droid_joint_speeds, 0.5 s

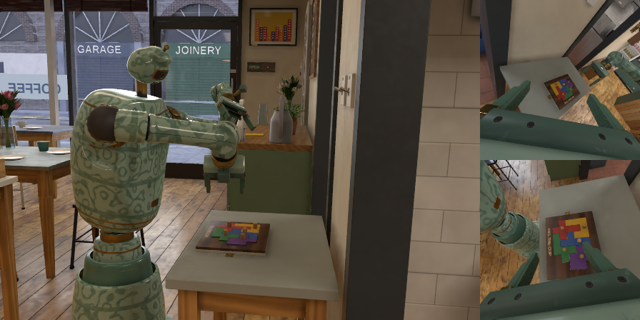R joints 122 61 -114 95 -69 86 -105, 498 -253 175, -14 60 -79, 97 23 0, 85. L joints 78 56 -31 140 106 -84 -105, 447 125 338, 55 -67 -50, -59 -73 34, 110. Torso joints 230. Base. Camera 835 -1454 466, -23 96 -16, 97 24 2

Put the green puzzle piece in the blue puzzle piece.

[0.00, 0.01, 0.01, 0.01, 0.00, 0.00, 0.00, 0.22, 0.00, 0.00, 0.00, 0.00, 0.00, 0.00, 0.00, 0.00, 0.000, 0.000, 0.000, 0.000]
